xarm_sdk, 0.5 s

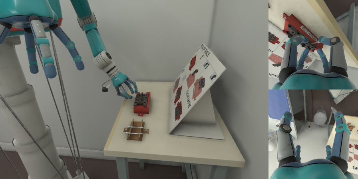R 398 43 341, 19 -12 -97, 2 99 -12, 126, tips 0 -73 123, 72 0 123, 0 72 123, -72 0 123. L 146 443 52, 44 37 -82, -62 -53 -58, 40, tips 0 28 124, 25 0 123, 0 -26 123, -26 0 123. Base. Camera 724 -9 426, -70 57 -43, 65 76 -5
right.set_servo_cartesian([398.4, 43.4, 340.8, -173.1, 10.9, -179.9])
right.set_gripper_position(850)
right.move_thumb(0.0, -72.6, 123.2)
right.move_index(72.4, 0.0, 123.3)
right.move_middle(0.0, 72.4, 123.3)
right.move_ring(-72.4, 0.0, 123.3)
left.set_servo_cartesian([145.8, 442.9, 52.4, -144.8, -0.3, -49.3])
left.set_gripper_position(272)
left.move_thumb(0.0, 28.3, 123.6)
left.move_index(25.3, 0.0, 123.1)
left.move_middle(0.0, -25.5, 123.3)
left.move_ring(-25.6, 0.0, 123.0)
base.move(0.0, 0.0, 0.0)

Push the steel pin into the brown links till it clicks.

right.set_servo_cartesian([398.6, 43.6, 340.6, -173.1, 10.9, -179.9])
right.move_index(72.3, 0.0, 123.3)
left.set_servo_cartesian([156.8, 453.5, 55.1, -144.5, -0.2, -49.5])
left.set_gripper_position(184)
left.move_thumb(0.0, 23.8, 122.8)
left.move_index(25.4, 0.0, 123.1)
left.move_ring(-25.7, 0.0, 122.9)
